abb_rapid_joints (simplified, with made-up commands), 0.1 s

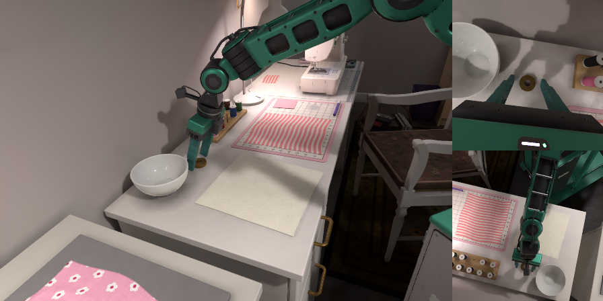R joints -57 52 -14 70 -11 38 13, 794 591 780, 24 25 -94, 71 -70 0, 72. Camera 51 720 1241, 83 -25 -51, -33 -94 -8
MoveAbsJ [-57.3,52.0,-13.6,69.8,-10.7,37.5,13.3], v10, fine, tool0;
g_MoveTo 72.0;

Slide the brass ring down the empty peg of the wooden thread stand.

MoveAbsJ [-57.3,52.2,-13.6,69.9,-10.6,37.3,13.3], v40, fine, tool0;
